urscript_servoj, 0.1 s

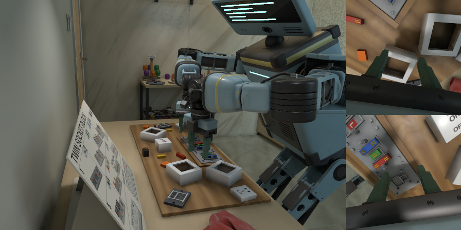R joints 123 23 -104 111 -90 77 14, 428 -57 81, 0 0 -100, 96 -28 0, 55. L joints 119 46 -97 116 88 -84 -80, 452 191 95, 0 0 -100, -49 87 0, 58. Torso joints 386. Base. Camera 685 1006 460, -17 -95 -28, -99 16 3
servoj([2.1527, 0.4027, -1.8144, 1.9369, -1.5674, 1.3447, 0.2381]) # right
rq_move(128) # right
servoj([2.0799, 0.7963, -1.6935, 2.0256, 1.5272, -1.4642, -1.3983]) # left
rq_move(121) # left
set_torso([0.386])
set_base([0.000, 0.000, 0.0000])

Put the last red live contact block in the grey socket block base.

servoj([2.1702, 0.5136, -1.8379, 1.9159, -1.5554, 1.3345, 0.3904]) # right
rq_move(202) # right
servoj([2.0834, 0.6425, -1.6922, 1.9402, 1.5399, -1.4613, -1.3306]) # left
set_base([0.000, 0.000, -0.0003])
